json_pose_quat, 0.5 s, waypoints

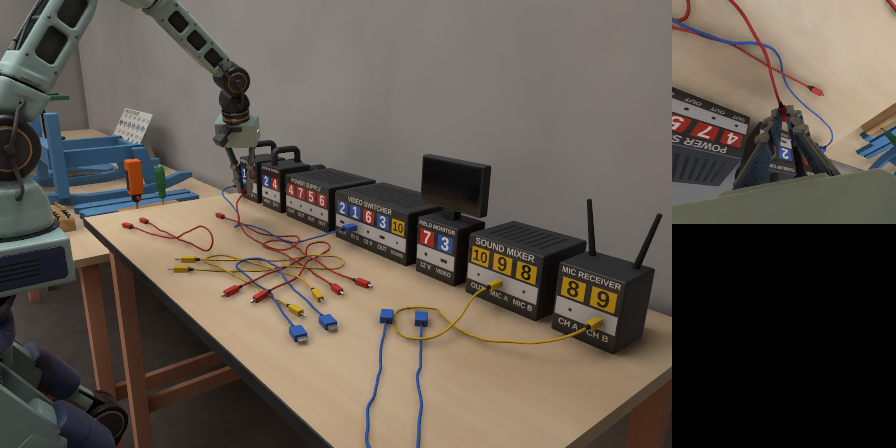R 566 158 99, 20 24 -95, -75 66 1, 11. Base. Camera -68 -1044 415, 58 76 -30, 79 -61 0
{"arm": {"position": [0.566, 0.158, 0.099], "rotation": [0.144, -0.407, 0.899, 0.070], "gripper": 0.011}, "base": [0.000, 0.000, 0.000]}

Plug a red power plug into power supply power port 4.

{"arm": {"position": [0.605, 0.118, 0.094], "rotation": [0.159, -0.045, 0.986, 0.010], "gripper": 0.000}}
